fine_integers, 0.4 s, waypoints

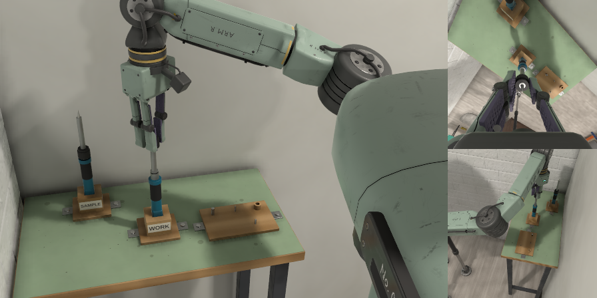R 604 408 226, -1 0 -100, 80 -59 0, 23. Base. Camera -206 294 692, 85 -2 -52, -1 -100 2
60393,40752,22607,28042,14149,-94,2281,0,0,0

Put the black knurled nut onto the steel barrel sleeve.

60440,40690,21067,28058,14154,-100,0,0,-3,0
